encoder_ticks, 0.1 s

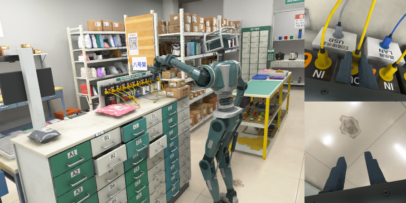R joints 2 57 -85 80 -164 25 -81, 93 -379 584, -1 -1 -100, 44 90 -1, 34. L joints 117 15 -122 56 110 -71 44, 661 154 1191, 36 6 -93, -15 99 1, 13. Torso joints 485. Base. Camera -894 1686 1515, 70 -67 -24, -70 -71 -6
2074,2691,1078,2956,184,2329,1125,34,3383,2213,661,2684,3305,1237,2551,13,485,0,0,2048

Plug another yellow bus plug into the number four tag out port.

2075,2691,1077,2955,186,2329,1124,34,3367,2197,667,2637,3306,1229,2527,0,485,0,0,2048
